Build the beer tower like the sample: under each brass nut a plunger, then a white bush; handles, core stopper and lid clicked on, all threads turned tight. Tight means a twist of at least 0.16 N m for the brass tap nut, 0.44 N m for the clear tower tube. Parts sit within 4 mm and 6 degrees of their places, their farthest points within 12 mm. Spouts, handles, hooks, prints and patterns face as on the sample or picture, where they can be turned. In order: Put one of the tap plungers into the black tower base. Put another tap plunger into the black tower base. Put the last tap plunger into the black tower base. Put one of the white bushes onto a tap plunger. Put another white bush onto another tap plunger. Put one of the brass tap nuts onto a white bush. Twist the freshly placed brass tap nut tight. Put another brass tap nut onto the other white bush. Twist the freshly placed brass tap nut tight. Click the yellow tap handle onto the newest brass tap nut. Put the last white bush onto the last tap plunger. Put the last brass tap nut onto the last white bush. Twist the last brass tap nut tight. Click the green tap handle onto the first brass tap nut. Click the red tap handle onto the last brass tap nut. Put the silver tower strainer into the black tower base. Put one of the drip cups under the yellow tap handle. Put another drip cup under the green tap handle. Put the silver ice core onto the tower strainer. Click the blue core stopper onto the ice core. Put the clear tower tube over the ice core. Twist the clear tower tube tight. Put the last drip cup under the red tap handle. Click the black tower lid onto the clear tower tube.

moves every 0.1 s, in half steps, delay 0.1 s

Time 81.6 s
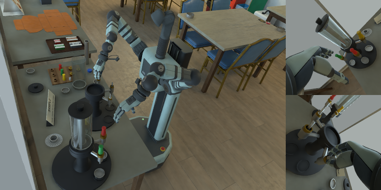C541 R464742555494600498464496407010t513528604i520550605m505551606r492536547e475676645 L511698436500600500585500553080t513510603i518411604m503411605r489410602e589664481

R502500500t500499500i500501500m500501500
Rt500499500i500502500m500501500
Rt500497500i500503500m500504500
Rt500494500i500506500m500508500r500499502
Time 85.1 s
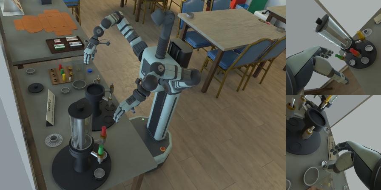C541 R445730580495600499458497409044t512511605i520568606m505568606r492534555e481685666 L511698436500600500585500553080t513510603i518411604m503411605r489410602e589664481

B490511500
B483521500
B481524500
B486517500
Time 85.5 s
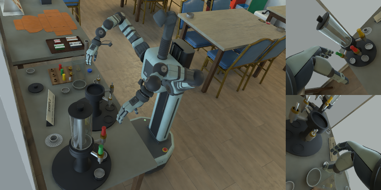C541 R454730577495600499458497409044t512511605i520568606m505568606r492534555e490685663 L520698433500600500585500553080t513510603i518411604m503411605r489410602e598664477

hold
hold
hold
hold
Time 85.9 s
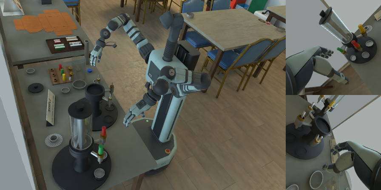C541 R454731577495600499458497409044t512511605i520568606m505568606r492534555e492685662 L520698432500600500585500553080t513510603i518411604m503411605r489410602e599664477

hold
hold
hold
hold
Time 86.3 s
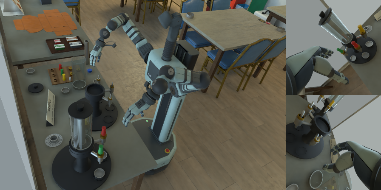C541 R456730576495600499458497409044t512511605i520568606m505568606r492534555e492685662 L522698432499600500585500553080t513510603i518411604m503411605r489410602e600664477

hold
hold
R494496526
R486492553500502500500
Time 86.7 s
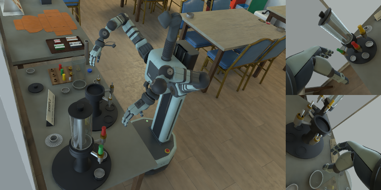C541 R455730578495600499458497409044t512511605i520568606m505568606r492534555e492686663 L521698432500600500585500553080t513510603i518411604m503411605r489410602e599664477

R477494582500504500500e510548543
R471500602500506500500e512562547
R467510610500510498500
R465518607500510498500
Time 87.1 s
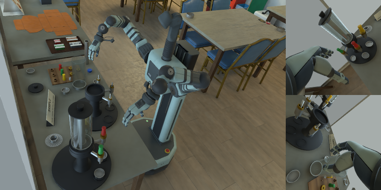C541 R449730597496600499454497411045t512511605i520568606m505568606r492534555e495697673 L521698432500600500585500553080t513510603i518411604m503411605r489410602e599664477

R458530599502512498500
R449542586502512498500
R438554571502512498500
R429562554500512498500
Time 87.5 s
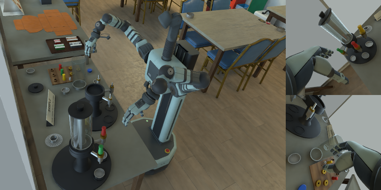C541 R439739615498600500447498415045t512511605i520568606m505568606r492534555e497707677 L522698432500600500585500553080t513510603i518411604m503411605r489410602e599664477

R422570540500512498500
R422572524500510500500e477500482
R423576510500510500500e470494473
R424580502500508500500e465486465
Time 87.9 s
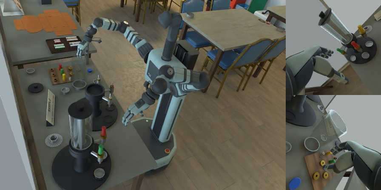C541 R422755622499600500440499420045t512511605i520568606m505568606r492534555e493707674 L521698432500600500585500553080t513510603i518411604m503411605r489410602e599664477

R426582494500508500500
R433586488500508500500
R443592485500508500500
R455592484498506500500
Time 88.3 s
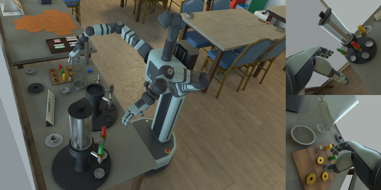C541 R407773621500600501436501423045t512511605i520568606m505568606r492534555e484706664 L521698432500600500585500553080t513510603i518411604m503411605r489410602e599664477

R475576488
R491556493
R500530496
hold
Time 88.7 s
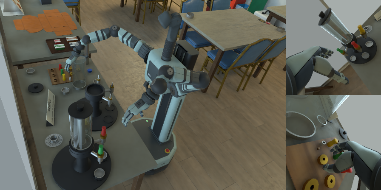C541 R404786620500600500435500424045t512511605i520568606m505568606r492534555e480710659 L521698432500600500585500553080t513510603i518411604m503411605r489410602e599664477

hold
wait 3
R502498498
hold
hold
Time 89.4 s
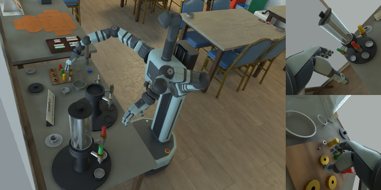C541 R404786619500600500435500424045t512511605i520568606m505568606r492534555e480710659 L521698432500600500585500553080t513510603i518411604m503411605r489410602e599664477

hold
R504512498
R506526499
R504532500
R504528500t500503500i500499500m500498500
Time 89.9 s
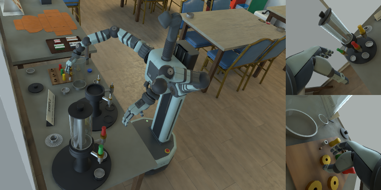C541 R404790619500600500435500424045t512511605i520568606m505568606r492534555e479712659 L521698432500600500585500553080t513510603i518411604m503411605r489410602e599664477

R504518500t500506500i500495500m500494500
Rt500510500i500492500m500491500
R502500500t500505500i500489500m500489500
Rt500505500i500494500m500494500
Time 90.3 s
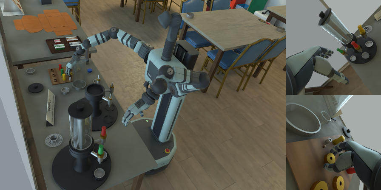C541 R404793619500600500435500424032t512517605i520563606m505562606r492534555e479713659 L521698432500600500585500553080t513510603i518411604m503411605r489410602e599664477

Rt500501499i500498499m500499499
R502498500t501508498i500499499m500498498
R502496500t501513497i500496499m500495498r500500498
R502480500t501513497i499495499m500494498
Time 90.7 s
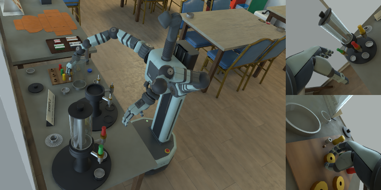C541 R404793619500600500435500424028t513519604i520559605m505560605r492534555e479713658 L521698432500600500585500553080t513510603i518411604m503411605r489410602e599664477

R500458498t501509498r500500497
R495432490i499495499
R488414479500498500500t500510498r500500498
R479406460502496500500t500512498i500494499r500500498
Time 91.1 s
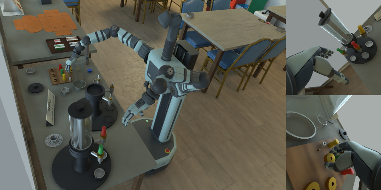C541 R403781617500600500435500424028t513519604i520559605m505559605r492534552e479708658 L521698432500600500585500553080t513510603i518411604m503411605r489410602e599664477

R473406444502494500500t500513497m500493498r500500498e476466446
R474414428500492500500t501514497i499494499r500500498e475468436
R481422418500492500500r500500498e476468428
R489426413500492500500r500500498
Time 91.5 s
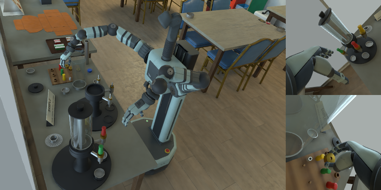C541 R397763603500600500439500421027t512519604i520559605m505559605r492534550e475700646 L521698432500600500585500553080t513510603i518411604m503411605r489410602e599664477

R502430408500492500500i499493498r500501498
R514436403500492500500
R526442404500492500500
R536448405500492502500
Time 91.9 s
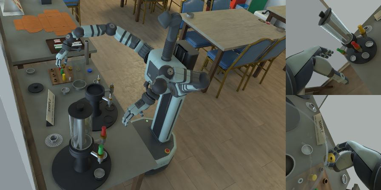C541 R398750583500600500444500417027t512519604i520558605m505559605r492535548e473693634 L521698432500600500585500553080t513510603i518411604m503411605r489410602e600664477

R546452406500492502500r499501499
R558454409500492500500
R565458413500492500500
R573464416500492500500
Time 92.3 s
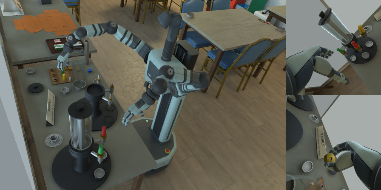C541 R409741564500600500449500414027t512519604i520558605m505559605r491536547e475687628 L522698432500600500585500553080t513510603i518411604m503411605r489410602e600664477

R577468420500494500500e508482479
R581470424498494500500
R586472429498494498500
R590476433500494498500
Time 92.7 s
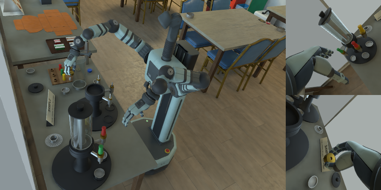C541 R425735547500600500452500412027t512519604i520558605m505559605r491536547e477682624 L522698432500600500585500553080t513510603i518411604m503411605r489410602e600664477

R594478434500494500500
R594480436500494500500
R597482440500494500500t501512497i500495499m500494498r500501500
R599484444500494500500t502513497i500494499e511484467
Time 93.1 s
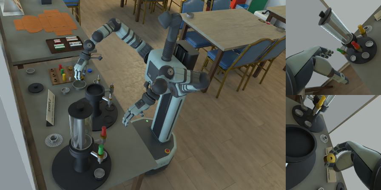C541 R444731533500600500456500410027t512519604i520558605m505559605r491536547e480677619 L522698432500600500585500553080t513510603i518411604m503411605r489410602e600664477

R603486446500494500500t501512497i500495499
R603488448500494500500t502513497i499494499
R604490451500494500500t501514497m500493498
R604492453500494498500
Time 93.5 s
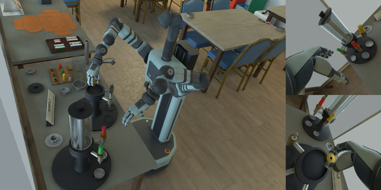C541 R466728521499600500460500408027t513519604i520559605m505559605r491537547e484672611 L522698432500600500585500553080t513510603i518411604m503411605r489410602e600664477

R604496457498494498500
R595502464498494500500
R581510473500494500500e513496461
R550518484t501509498i499495499m500495499
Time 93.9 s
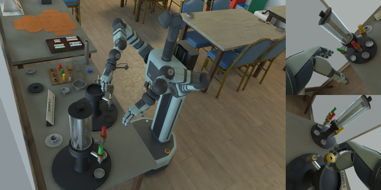C541 R485729512500600500464500407027t513520604i520559605m505559605r491537547e488669603 L522698432500600500585500553080t513510603i518411604m503411605r489410602e599664477

R520524496
R506518502
hold
hold
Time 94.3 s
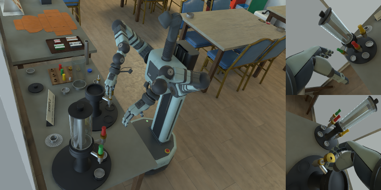C541 R488733511500600500464500407027t513519604i520559606m505560606r491537547e488671601 L521698432500600500585500553080t513510603i518411604m503411605r489410602e599664477

hold
hold
hold
R500498504
R499498506
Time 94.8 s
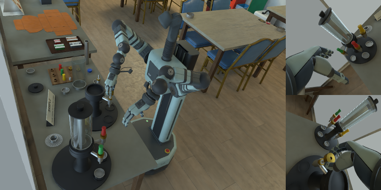C541 R488733511500600500465500407027t513519604i520559606m505560606r491537547e488671601 L522698432500600500585500553080t513510603i518411604m503411605r489410602e600664477

hold
hold
hold
R500504502
R498510504
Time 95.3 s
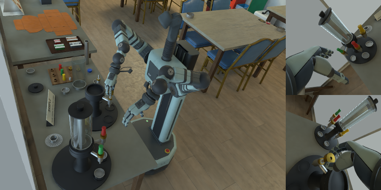C541 R488733512500600500464500407027t513519604i520559606m505560606r491537547e488671601 L522698432500600500585500553080t513510603i518411604m503411605r489410602e600664477

R498514504
R500514504
R500512504
R502508504
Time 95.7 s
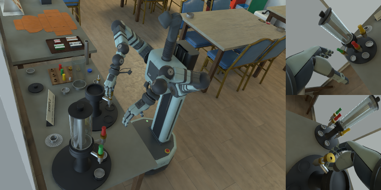C541 R487736512500600500465500406027t513519604i520559606m505560606r491537547e487672601 L522698432500600500585500553080t513510603i518411604m503411605r489410602e600664477

R502506502
R502506502
hold
hold
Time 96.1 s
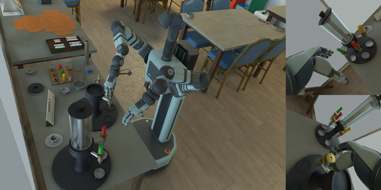C541 R487737512500600500464500407027t513519604i520559605m505560606r491537547e486672601 L522698432500600500585500553080t513510603i518411604m503411605r489410602e600664477

hold
R500504502
R500510502t500510498m500494498
R502514502
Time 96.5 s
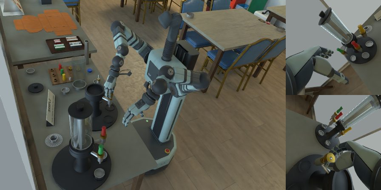C541 R487739512500600500464500407027t513519604i520559606m505560606r491537547e486673600 L522698432500600500585500553080t513510603i518411604m503411605r489410602e600664477

R502512504500502500500
R500510504500512500500
R500508504500522500500
R502506502498528500500
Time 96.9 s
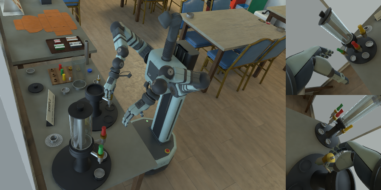C541 R487741512500600501457501410027t513519604i520559605m505559605r491537547e486673599 L522698432500600500585500553080t513510603i518411604m503411605r489410602e600664477

R502506502500530500500
R502508502500530502500
R502506502502532502500e519498467
R500504504502544502500
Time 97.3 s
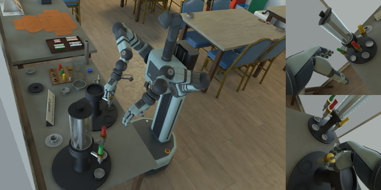C541 R488742512500600500438500421027t512519604i520558605m505559605r491537547e490671593 L522698432500600500585500553080t513510603i518411604m503411605r489410602e599664477

R500504504500554500500t501509498i500497499m500496498
R502502504500540500500t500503500i500499500m500499500
Rt500499500i500501500m500501500
R500502504
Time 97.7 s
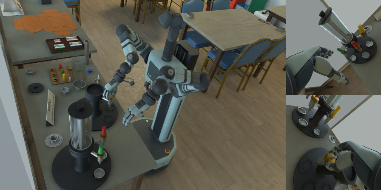C541 R488742512499600501420500440029t511518604i520559606m506561605r491537547e496670587 L522698431500600500585500553080t513510603i518411604m503411605r489410602e599664477

Rt501499500i500501500
Rt500499500i500501500m500501500
Rt500497500i500503500m500503500
Rt500493500i500507500m500507500r500499502
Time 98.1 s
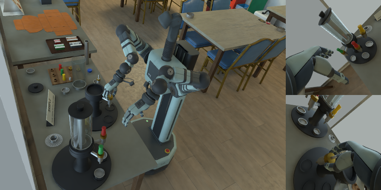C541 R487743512500600501420500440032t512516605i520561606m506562605r491537547e496670586 L522698432500600500585500553080t513510603i518411604m503411605r489410602e599664477

Rt501495500m500505500r500498505
Rt501497500i500504500r501498505
Rr501498506
R499498490500494500500
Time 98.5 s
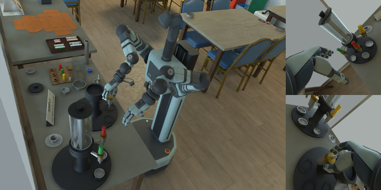C541 R487743512500600501420500440042t512512605i520567606m506567605r492534552e496670586 L522698432500600500585500553080t513510603i518411604m503411605r489410602e599664477

R495494465498482500500r500500503
R490494453498474500500
R479496458498472500500
R470498477498472500500t499505500
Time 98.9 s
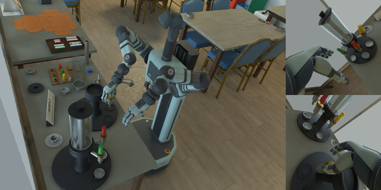C541 R486742504500600500431500428047t515507605i520567606m506567605r492534555e494673585 L522698432500600500585500553080t513510603i518411604m503411605r489410602e599664477

R464498497498472500500t498507500
R468500519500472502500t495507500
R479500536500472502500t491504499
R500500544500470500500t490498500
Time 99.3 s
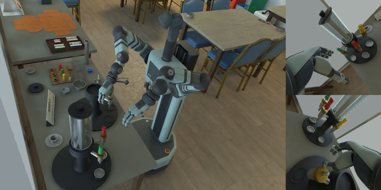C541 R480742504500600500446499416033t517521604i520567606m506567605r492534555e489674592 L522698431500600500585500553080t513510603i518411604m503411605r489410602e599664477

R525502540500470500500t492492500
R542502524500470500500t496489501e484506523
R552502502500472500500t500488501e492508503
R548500484500472500500t504490501e497510488
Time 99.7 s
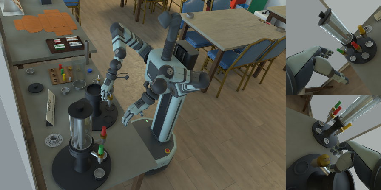C541 R485742509499600500464500407042t503512603i520567606m506567605r492534555e486675598 L521698432500600500585500553080t513510603i518411604m503411605r489410602e600664477

R535500467500470500500t508495501
R513500461500470500500t510502501
R493500463500472500500t509508501
R476500478498472500500t503513500
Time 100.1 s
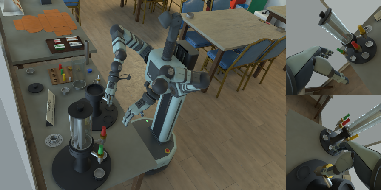C541 R489742502499600500484500401054t518500604i520567606m506567605r492534555e486677593 L522698432500600500585500553080t513510603i518411604m503411605r489410602e599664477

R464500497498472500500t497515500
R464500519500472500500t494513500
R475502538500472500500t491505500
R498504552500470500500t489497501
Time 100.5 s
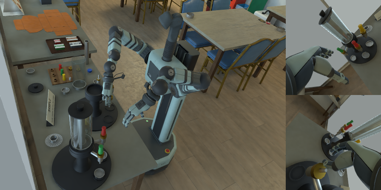C541 R484742503500600500504500400029t519525602i520567606m506567605r492534555e483679596 L522698431500600500585500553080t513510603i518411604m503411605r489410602e599664477

R519504562500470500500t489489502
R528502554502476500500t493482503
R523502532t501479503
R513498509500496500500t505487501
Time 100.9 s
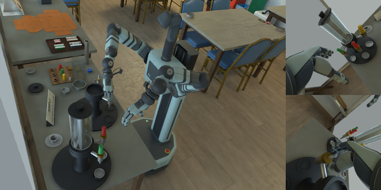C541 R487742512500600500519500402040t507514604i520567606m506567605r492534555e481679604 L521698432500600500585500553080t513510603i518411604m503411605r489410602e600664477

R504500500t505497500
Rt504502500
R510502495500494500500
R536502481500482500500
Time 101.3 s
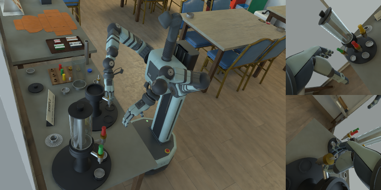C541 R488743511500600500521500402043t512511604i520567606m506567605r492534555e481679603 L521698432500600500585500553080t513510603i518411604m503411605r489410602e599664477

R545502468500472500500t501501500
R531502460500468500500
R507500460500468500500t500507500
R481500468498470500500t497509500
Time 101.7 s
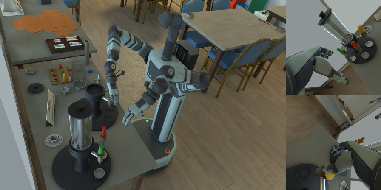C541 R495743504500600501541501409046t519508605i520567606m506567605r492534555e483680594 L522698432500600500585500553080t513510603i518411604m503411605r489410602e599664477

R465500489498470500500t492507500
R458502517500468500500t490502500
R468502542500468500500t491497500
R483502563500470500500t495491500
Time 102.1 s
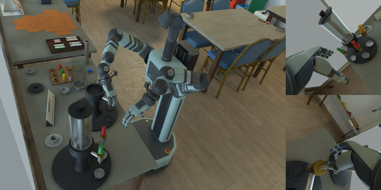C541 R488743504500600500560500420031t509523603i520567606m506567605r492534555e483681592 L522698431500600500585500553080t513510603i518411604m503411605r489410602e599664477

R495502562500476500500t500488501
Rt505489501
R503498512500496500500t506494501
Rt504499501
